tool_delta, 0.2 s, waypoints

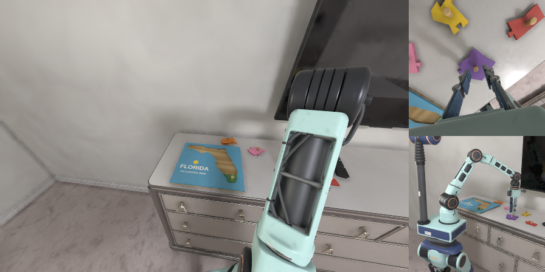R 426 503 450, 0 100 -1, 78 0 -63, 36. Base. Camera 563, 0 57 82, 100 0 0

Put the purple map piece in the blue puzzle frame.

R502498508 B500500500
